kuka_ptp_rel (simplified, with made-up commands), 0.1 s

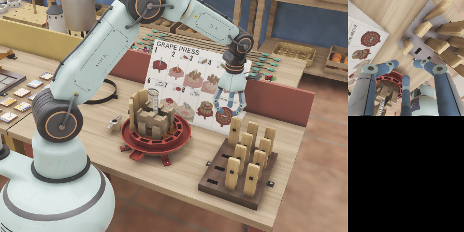R joints 39 33 86 6 57 129, 426 -346 197, -1 1 -100, -99 -17 0, 38, tips 0 -27 147, 23 14 147, -23 14 147. Torso joints 291. Base. Camera -660 -647 946, 74 35 -58, 44 -90 2

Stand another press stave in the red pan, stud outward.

PTP_REL {A1 0.07, A2 1.33, A3 -0.35, A4 -0.03, A5 -0.75, A6 1.42}
